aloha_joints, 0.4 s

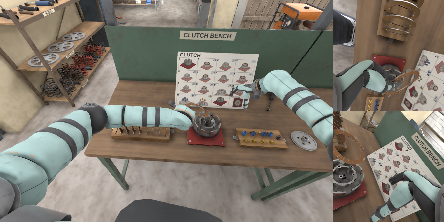R joints 61 40 -49 53 95 -62 -2, 643 -233 217, 0 0 -100, 83 56 0, 81, tips 13 -10 103, 18 89 104, 3 90 105. L joints 61 24 -75 88 48 -70 -96, 540 -28 187, 90 -39 -21, 20 -8 98, 0, tips 13 -34 104, 15 -45 105, 5 -38 52. Torso joints 422. Base. Head 11 47. Camera 75 14 704, 66 13 -74, 19 -98 0
[1.067, 0.423, -1.311, 1.544, 0.833, -1.225, -1.677, 0.00, 0.013, -0.034, 0.104, 0.015, -0.045, 0.105, 0.005, -0.038, 0.052, 1.064, 0.698, -0.857, 0.928, 1.660, -1.074, -0.027, 1.00, 0.013, -0.010, 0.103, 0.018, 0.089, 0.104, 0.003, 0.090, 0.105, 0.422, 0.000, 0.000, 0.000, 0.189, 0.826]

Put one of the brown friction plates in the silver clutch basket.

[1.022, 0.367, -1.383, 1.397, 0.574, -0.822, -1.884, 0.00, 0.016, -0.043, 0.101, 0.016, -0.035, 0.101, 0.006, -0.038, 0.052, 1.064, 0.698, -0.857, 0.929, 1.660, -1.074, -0.027, 1.00, 0.013, -0.010, 0.103, 0.018, 0.089, 0.104, 0.003, 0.090, 0.105, 0.422, 0.000, 0.000, 0.000, 0.188, 0.825]
